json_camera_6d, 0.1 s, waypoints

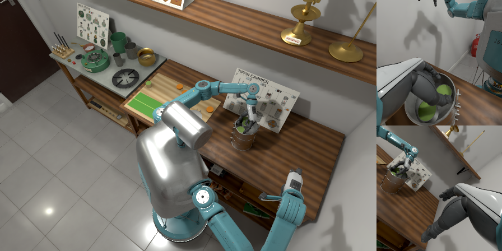R 390 233 881, 19 36 91, 52 -83 21, 96, tips 15 -12 123, 21 106 124, 4 106 125. L 313 6 1302, -43 68 60, -44 -74 52, 34, tips 15 -13 124, 15 -80 125, 6 -44 74. Base. Camera 1296, -5 -56 -83
{"right": {"position": [0.390, 0.233, 0.881], "rotation": [-0.830, -0.437, 0.347, 0.523, -0.826, 0.210], "gripper": 0.096, "thumb": [0.015, -0.012, 0.123], "index": [0.021, 0.106, 0.124], "middle": [0.004, 0.106, 0.125]}, "left": {"position": [0.313, 0.006, 1.302], "rotation": [-0.788, 0.037, -0.614, -0.438, -0.735, 0.517], "gripper": 0.034, "thumb": [0.015, -0.013, 0.124], "index": [0.015, -0.080, 0.125], "middle": [0.006, -0.044, 0.074]}, "base": [0.000, 0.000, 0.000]}

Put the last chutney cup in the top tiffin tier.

{"right": {"position": [0.390, 0.232, 0.881], "rotation": [-0.830, -0.437, 0.347, 0.523, -0.826, 0.210], "gripper": 0.096, "thumb": [0.015, -0.012, 0.123], "index": [0.021, 0.106, 0.124], "middle": [0.004, 0.106, 0.125]}, "left": {"position": [0.287, -0.033, 1.280], "rotation": [-0.743, 0.102, -0.662, -0.533, -0.689, 0.492], "gripper": 0.033, "thumb": [0.015, -0.013, 0.124], "index": [0.015, -0.080, 0.125], "middle": [0.006, -0.043, 0.073]}, "base": [0.000, 0.000, 0.000]}
